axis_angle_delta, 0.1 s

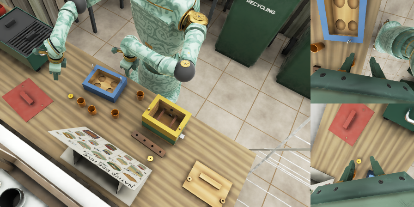R 699 -143 179, 19 -18 -97, -68 -73 0, 46. L 414 95 139, 1 0 -100, -99 -13 -1, 46. Base. Camera 926 625 1175, -39 -26 -88, -66 75 7

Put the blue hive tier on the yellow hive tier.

left position: 0.0 0.0 0.0; rotation: 0.96 0.25 0.12 0.1
base: 0.7 -5.1 3.5
